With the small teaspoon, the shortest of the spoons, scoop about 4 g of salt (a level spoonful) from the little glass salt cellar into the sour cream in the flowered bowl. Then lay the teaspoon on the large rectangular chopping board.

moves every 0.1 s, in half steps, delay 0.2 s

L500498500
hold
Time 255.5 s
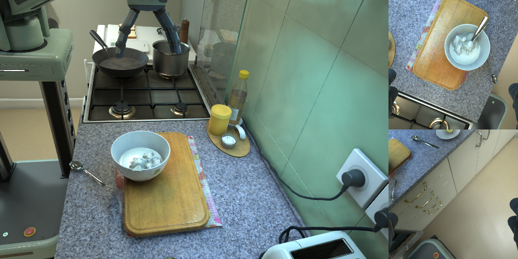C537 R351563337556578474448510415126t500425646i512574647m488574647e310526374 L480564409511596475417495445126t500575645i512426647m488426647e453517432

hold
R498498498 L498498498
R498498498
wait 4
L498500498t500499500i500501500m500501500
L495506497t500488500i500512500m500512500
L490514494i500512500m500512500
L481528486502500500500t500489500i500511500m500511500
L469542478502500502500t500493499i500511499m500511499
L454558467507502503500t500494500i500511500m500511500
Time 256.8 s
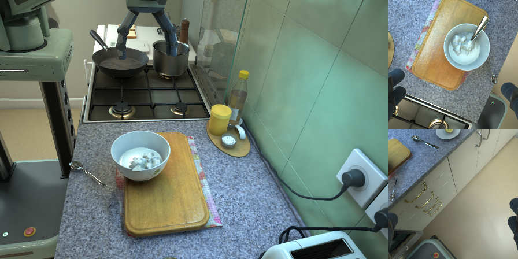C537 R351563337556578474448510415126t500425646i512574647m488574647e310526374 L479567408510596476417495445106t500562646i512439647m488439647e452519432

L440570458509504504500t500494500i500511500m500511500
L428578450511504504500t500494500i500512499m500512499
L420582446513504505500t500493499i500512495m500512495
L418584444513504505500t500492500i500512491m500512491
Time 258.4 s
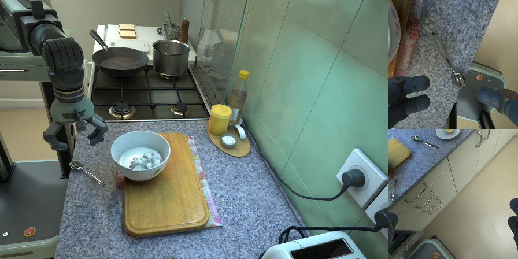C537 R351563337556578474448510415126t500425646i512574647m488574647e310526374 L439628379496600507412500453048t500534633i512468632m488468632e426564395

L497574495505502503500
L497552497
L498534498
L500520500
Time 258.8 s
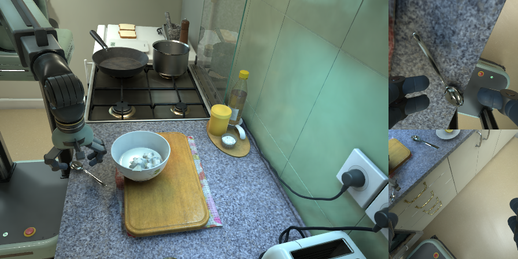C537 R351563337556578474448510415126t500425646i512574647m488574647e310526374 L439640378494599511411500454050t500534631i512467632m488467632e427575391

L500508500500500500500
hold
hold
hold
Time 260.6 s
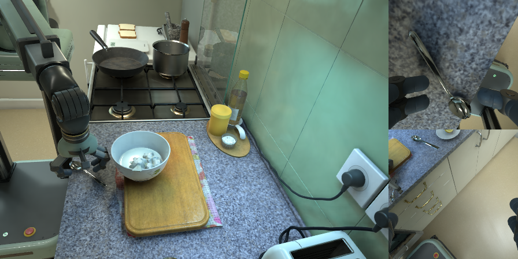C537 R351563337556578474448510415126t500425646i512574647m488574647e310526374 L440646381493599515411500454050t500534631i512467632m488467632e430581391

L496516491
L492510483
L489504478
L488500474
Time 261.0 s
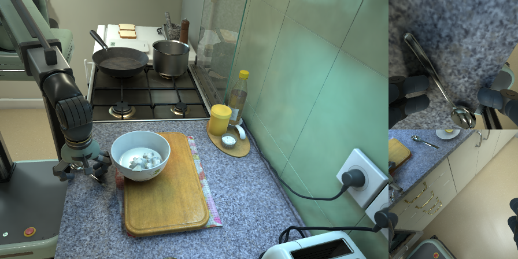C537 R351563337556578474448510415126t500425646i512574647m488574647e310526374 L440650380492598515411500454050t500534631i512467632m488467632e430584390

L485500470
L485500469
L483500469
L483500471i500500501
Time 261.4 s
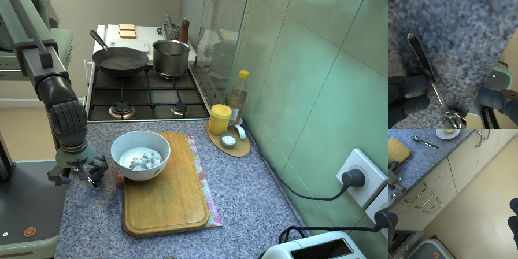C537 R351563337556578474448510415126t500425646i512574647m488574647e310526374 L438650375492598516411500454050t500534631i512467632m488467632e429584386

L485500477
L490500484
hold
hold
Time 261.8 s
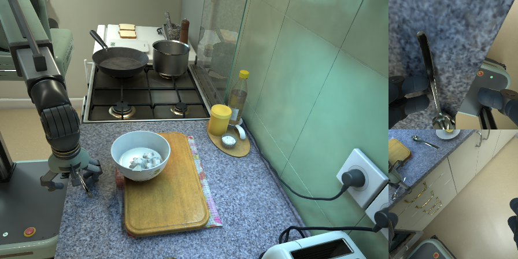C537 R351563337556578474448510415126t500425646i512574647m488574647e310526374 L436650372492598516411500454050t500534631i512467632m488467632e427584383

hold
hold
L508498498500496500500t500488499i500512499m500512499
L518494496500490500500
L529492494500484500500
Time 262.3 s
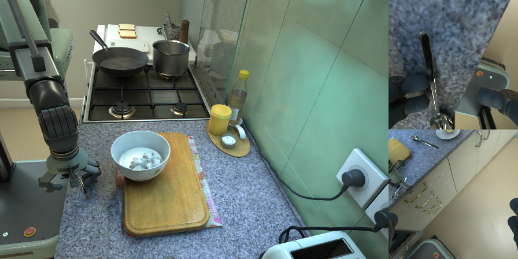C537 R351563337556578474448510415126t500425646i512574647m488574647e310526374 L436650371492598515411500454047t500532631i512468632m488469632e427584382

L537492492500480500500i500506499m500506499
L537494490500480500500t500498500i500504500
L533496491500482500500t500499500i500503500
L521496495t500498500
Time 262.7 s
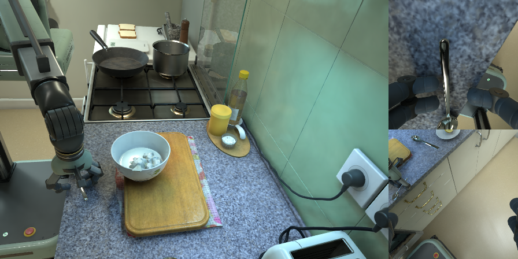C537 R351563337556578474448510415126t500425646i512574647m488574647e310526374 L440649370491598515415500447026t500522630i512479631m488479631e432584381

Lt500500499i500502499m500502499
Lt500498498i500503499m500504499
Lt500499500i500500499m500501500
Li500499500
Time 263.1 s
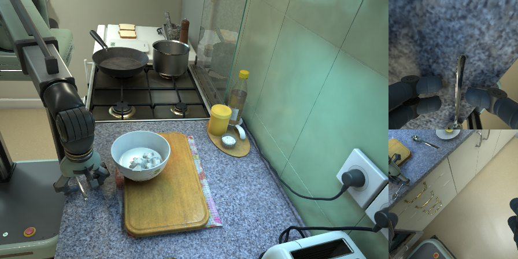C537 R351563337556578474448510415126t500425646i512574647m488574647e310526374 L444649369490598514419500441023t500521629i512481631m488481630e435583380

Lm500498501
hold
L498500498
L493502497500502500500
L491506496
L491508496
L493510497500502500500
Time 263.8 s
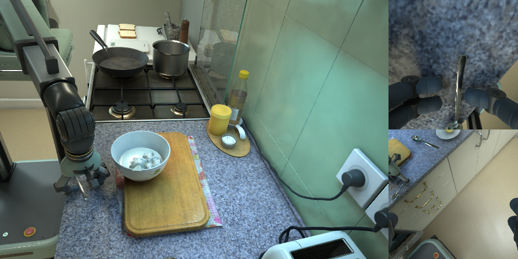C537 R351563337556578474448510415126t500425646i512574647m488574647e310526374 L443649369490598514419500442022t500520630i512481630m488481631e434584380

L496510499
L498510498
L500498500i500500501
hold
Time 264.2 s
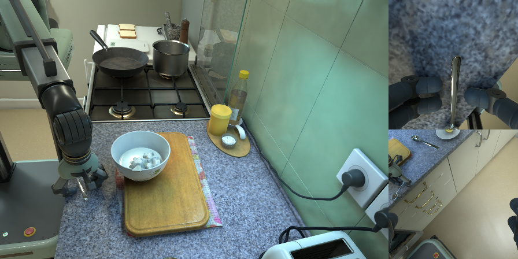C537 R351563337556578474448510415126t500425646i512574647m488574647e310526374 L442651369490598514418500442022t500520630i512481629m488481631e434585380

hold
hold
hold
hold
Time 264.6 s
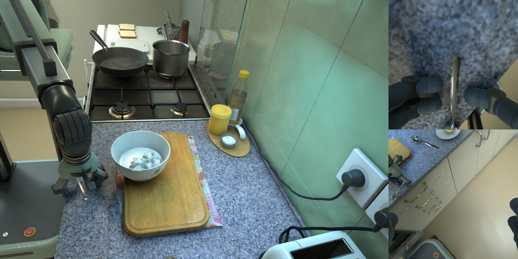C537 R351563337556578474448510415126t500425646i512574647m488574647e310526374 L442650369490598514418500443021t500519630i512482630m488481631e434585380

Lt500496500i500503501m500504500
Lt500495500i500504501m500505500
Lt500495500i500505501m500505500
L498500498t500496500i500505500m500505500
Lt500497500i500505500m500505500
Lt500497500i500505500m500505500
Lt500497500i500505500m500505500
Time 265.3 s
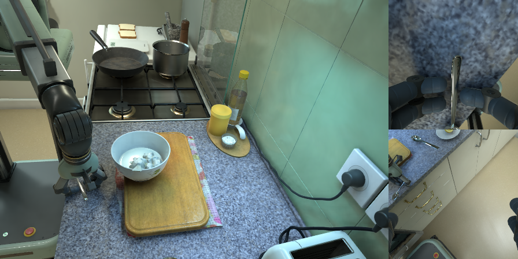C537 R351563337556578474448510415126t500425646i512574647m488574647e310526374 L442650369490598514418500443010t500514630i512487630m488487631e434585380

Lt500496500i500505501m500505500
Lt500496500i500505501m500505500
Lt500499499i500500499m500501499
L500500500t500499497i500501498m500501498
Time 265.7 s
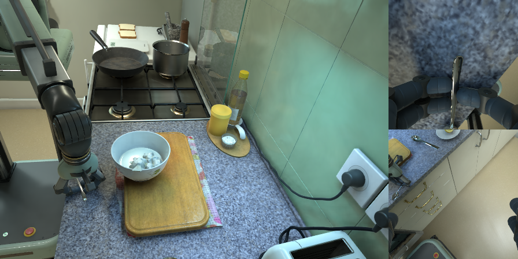C537 R351563337556578474448510415126t500425646i512574647m488574647e310526374 L442650369490598514418500443003t500512630i512492631m488492631e434585380

hold
Lt500497498i500502499m500502499
hold
hold
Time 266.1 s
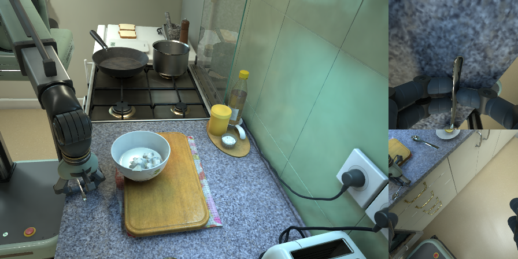C537 R351563337556578474448510415126t500425646i512574647m488574647e310526374 L442650369490598514418500443002t500512629i512492630m488492630e434585380

Lt500499500m500501500
Lt500500499i500501500m500500499
Lt500502500i500498500m500498500
Lt500504500i500496500m500496500
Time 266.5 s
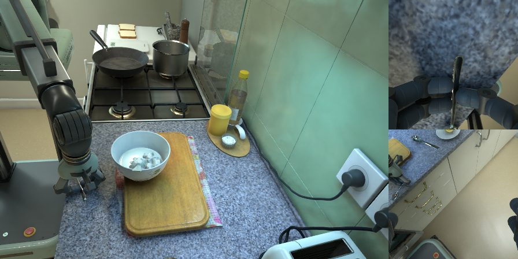C537 R351563337556578474448510415126t500425646i512574647m488574647e310526374 L442650369490598514418500443002t500512629i512492630m488492630e434585380

Lt500509502i500490500m500491500
Lt500506500
Lt500504500m500494500
Lm500497500
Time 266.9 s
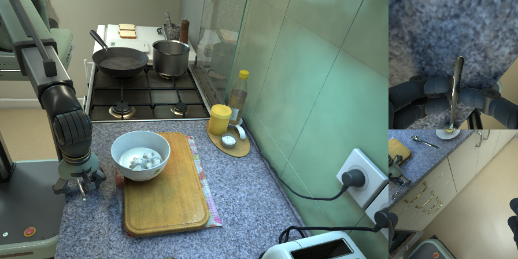C537 R351563337556578474448510415126t500425646i512574647m488574647e310526374 L442650369490598514418500443016t500518630i512485630m488485630e434585380

hold
Lm500499500
L500498500502500500500
L500498502503500495500
L500498502506500490500
L500498502508500488500
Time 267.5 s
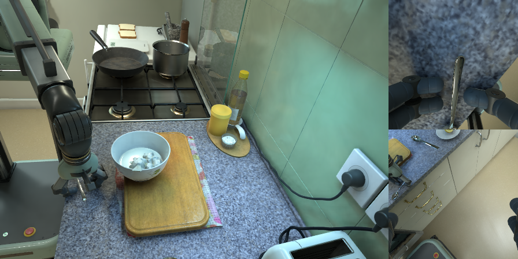C537 R351563337556578474448510415126t500425646i512574647m488574647e310526374 L442650369491598515418501443020t500519629i512482630m488482630e434585379

L500498500508500488500
hold
hold
hold
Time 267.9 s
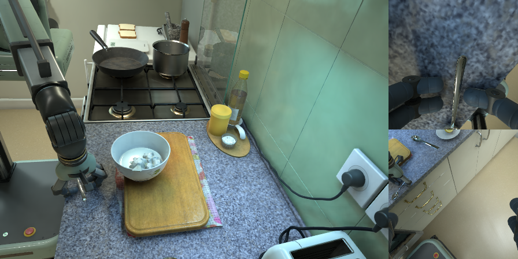C537 R351563337556578474448510415126t500425646i512574647m488574647e310526374 L443650369496598519418508443020t500519629i512482630m488482630e431585378

hold
L500498500503500495500t500495500i500504500m500505500
L500500500505500493500
L500500500505500493500t500495500i500504500
Lt500497500i500504500m500505500
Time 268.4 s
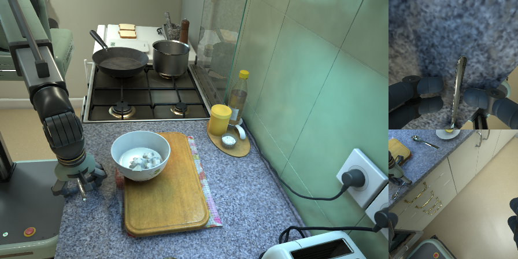C537 R351563337556578474448510415126t500425646i512574647m488574647e310526374 L443650369499598520419511443014t500516629i512484630m488485630e430585377

Lt500497500i500504500m500505500
L500498500t500497500i500504500m500505500
Lt500497500i500504500m500505500
Lt500496500i500504500m500505500
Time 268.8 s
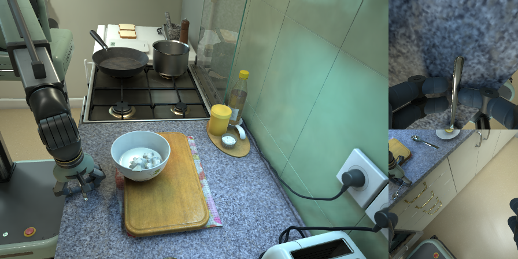C537 R351563337556578474448510415126t500425646i512574647m488574647e310526374 L443650369501598521419513443005t500512629i512489630m488490630e429585377

Lt500501500i500504500m500499500
Lt500500499i500500499m500501499
Lt500498498i500501499m500502498
hold
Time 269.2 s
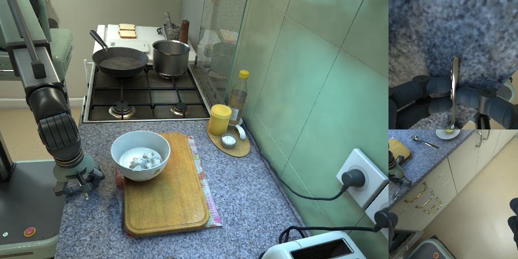C537 R351563337556578474448510415126t500425646i512574647m488574647e310526374 L443650369501598521419513443003t500512630i512491631m488492631e429585377

Lm500502499
hold
hold
L500494500
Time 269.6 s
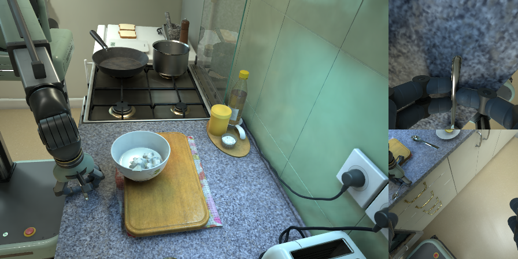C537 R351563337556578474448510415126t500425646i512574647m488574647e310526374 L443650369501598521419513443002t500511629i512491630m488492630e429585377

L500488500t500499500
L500484500
L500480500
L500476500
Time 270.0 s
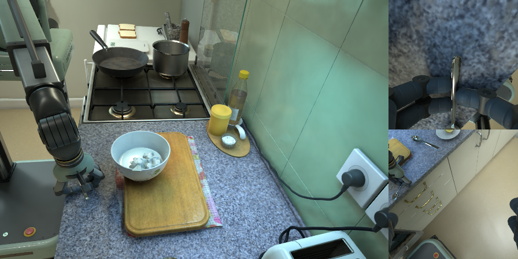C537 R351563337556578474448510415126t500425646i512574647m488574647e310526374 L443649369501598521419513443002t500511629i512491630m488493630e429584377

L500470502
L503454503t500498499
L507432505
L516402507491502498500
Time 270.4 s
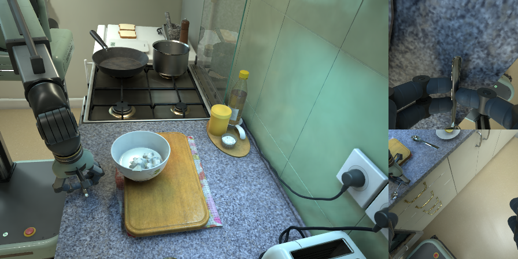C537 R351563337556578474448510415126t500425646i512574647m488574647e310526374 L443645369501598521419513443002t500511629i512491630m488493630e429581377

L528378514482506492500
L544364523464510483500i500501500
L561364534452514476500
L579372542444520467500
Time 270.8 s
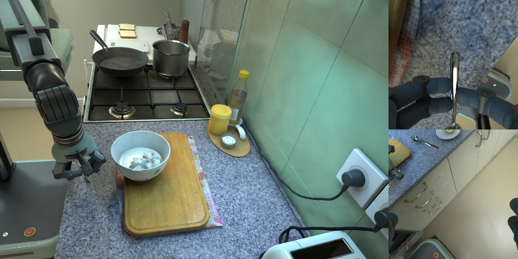C537 R351563336556578474448510415126t500425646i512574647m488574647e310526374 L447627371504599512418511444001t500511629i512491630m488493630e430566384

L597386548447522463500
L614402555456524458500
L627420558471522459500
L639440562486520462500
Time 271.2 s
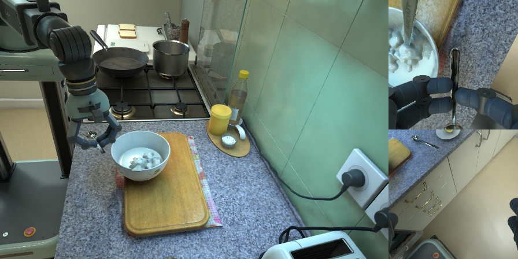C537 R351563337556578474448510415126t500425646i512574647m488574647e310526374 L460610376520597485414509450001t500511629i512491630m488493630e431553406

L647458562499518467500
L651474561509516474500
L653486563514516481500
L653500563515516486500
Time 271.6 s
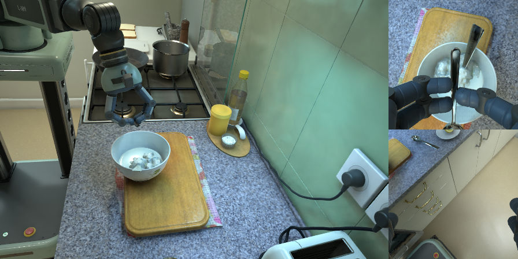C537 R351563337556578474448510415126t500425646i512574647m488574647e310526374 L482601386535590474412522458001t500511629i512491630m488493630e443549417

L653510564512518491500
L652520565505520497500
L649528563496524501500
L638534562482526504500
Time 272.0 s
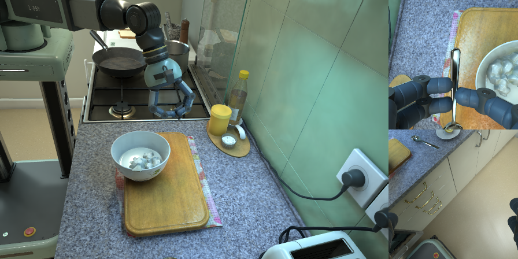C537 R351563337556578474448510415126t500425646i512574647m488574647e310526374 L510601397539589476410532470001t500511629i512491630m488493630e464550422

L627536556468528505500
L609538550454528504500i500502499m500502500
L594538545443528502500
L578540540440526499500
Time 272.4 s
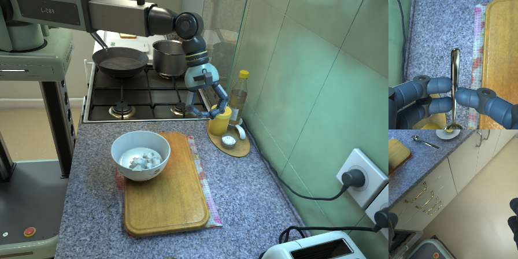C537 R351563337556578474448510415126t500425646i512574647m488574647e310526374 L531608405531585458405525480001t500511629i512491630m488493630e488556437

L567540536442522496500
L551536526454516498500
L534530517471508498500
L518518508
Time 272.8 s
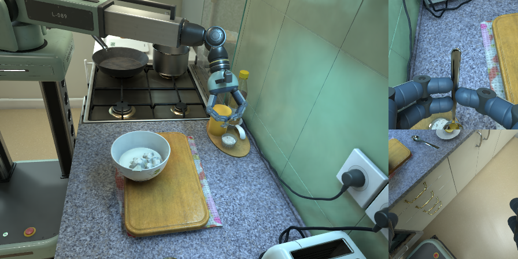C537 R351563337556578474448510415126t500425646i512574647m488574647e310526374 L542613410525570433403520486001t500511629i512492630m488493631e503571455

L507508503
L500502502498500498500
hold
hold
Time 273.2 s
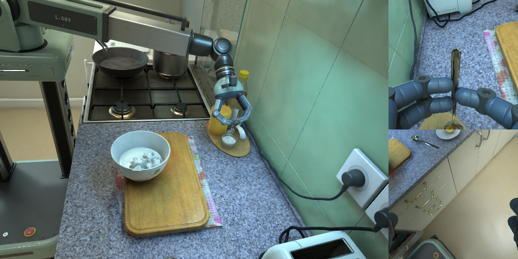C537 R351563337556578474448510415126t500425646i512574647m488574647e310526374 L545616412523563426403520486001t500511629i512492630m488493631e506575458

hold
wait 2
L499498496
L497496497
hold
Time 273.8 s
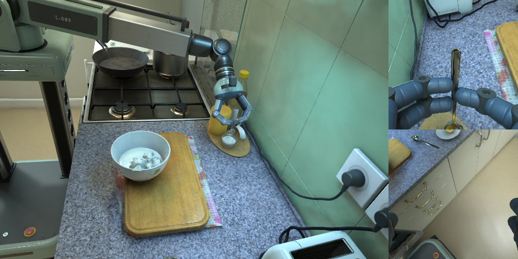C537 R351563337556578474448510415126t500425646i512574647m488574647e310526374 L545617412524563426403520486001t500511629i512492630m488493631e506575458

hold
hold
L499502504496502499500
L500508510489502498500
L501518516487502497500m500502499
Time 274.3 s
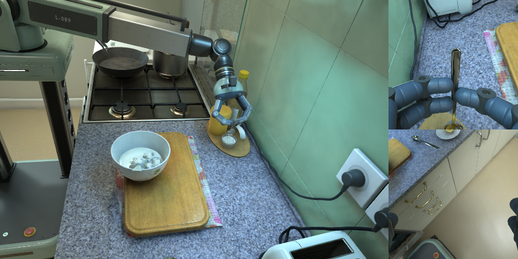C537 R351563337556578474448510415126t500425646i512574647m488574647e310526374 L545616412523563426403520486001t500511629i512492630m488493631e506575458

L502524518485502495500
L501524514489502496500
L502524508
L501520504
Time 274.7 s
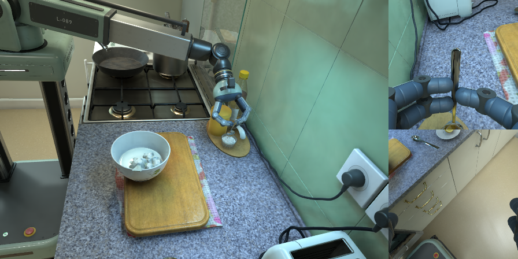C537 R351563337556578474448510415126t500425646i512574647m488574647e310526374 L545620414524556421403521486001t500511629i512492630m488493631e506582463

L500520502
L502518500502502502500
L501516496509504502500
L500516490521506504500
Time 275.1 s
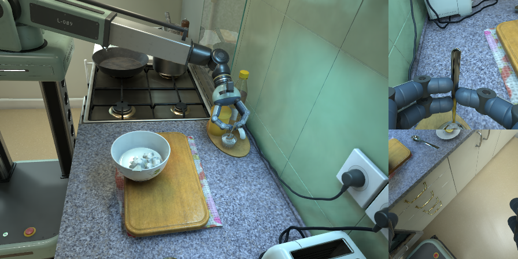C537 R351563337556578474448510415126t500425646i512574647m488574647e310526374 L546624415523556420403521486001t500511629i512492630m488493631e507585464

L499516484534510507500
L498518480543512507500
L497518478547514508500
L496520480550514505500
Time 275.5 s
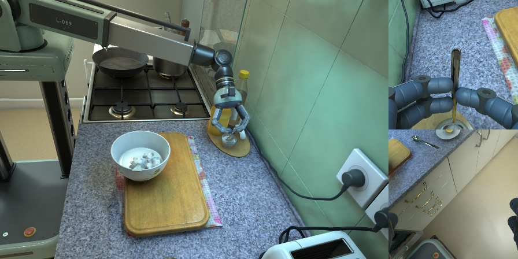C537 R351563337556578474448510415126t500425646i512574647m488574647e310526374 L546627413518568428402519494001t500511629i512492630m488493631e510582458

L494522481550516505500
L492524483550516503500
L492524483549518501500
L490524484549518497500
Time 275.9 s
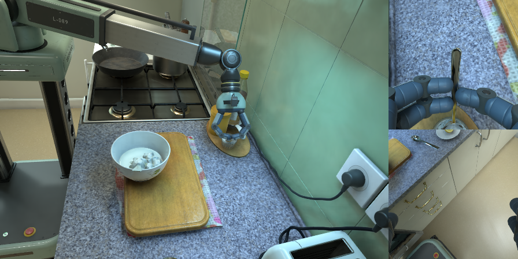C537 R351563337556578474448510415126t500425646i512574647m488574647e310526374 L545632410509587451402516509001t500511629i512492630m488493631e514577446

L488522484550518495500
L484520485549518491500
L484516485549518489500
L483514487549518489500
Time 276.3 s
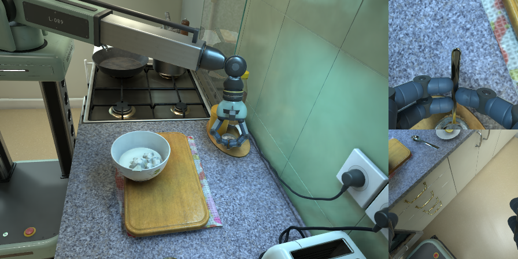C537 R351563337556578474448510415126t500425646i512574647m488574647e310526374 L543636409508596472403514521001t500511629i512492630m488493630e514575431

L485514489549518489500
L486516491548516487500
L487516495546516488500
L487514497546514488500
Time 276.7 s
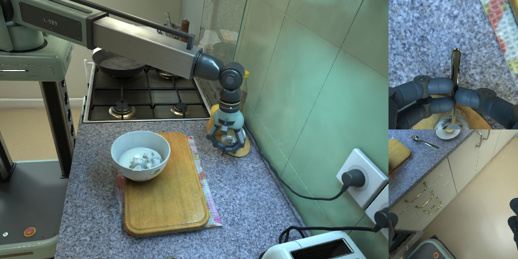C537 R351563337556578474448510415126t500425646i512574647m488574647e310526374 L541639408512599498407512534001t500511629i512492630m488493631e510576417

L487510499546514488500
L490506500546512486500
L492500502546510484500
L493496504545510482500
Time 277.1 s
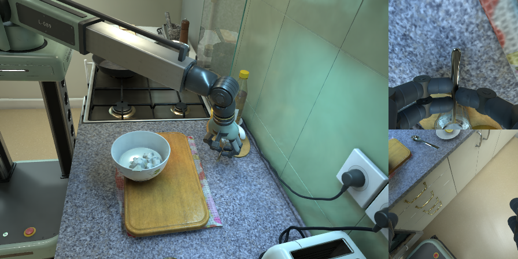C537 R351563337556578474448510415126t500425646i512574647m488574647e310526374 L540641408520596521411509544001t500511629i512492630m488493631e505580405

L493494508543510482500
L495492507538508486500
L497492505528506488500
L498494502519502492500
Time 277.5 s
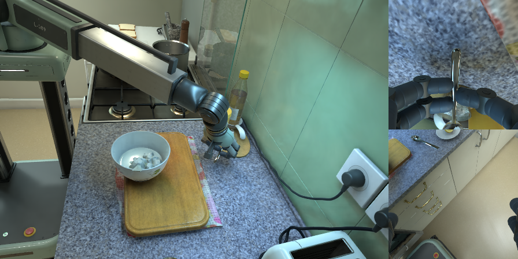C537 R351563337556578474448510415126t500425646i512574647m488574647e310526374 L539641409530586542414506551001t500511629i512492630m488493631e499584396

hold
hold
hold
hold
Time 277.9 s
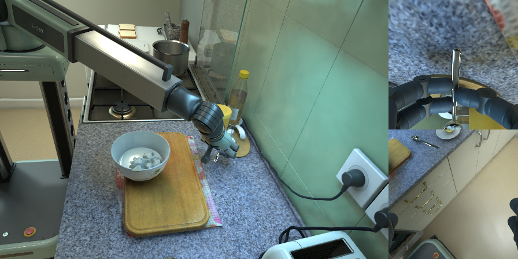C537 R351563337556578474448510415126t500425646i512574647m488574647e310526374 L539640410533581548415504552001t500511629i512492630m488493631e497586393

hold
hold
hold
L498498502
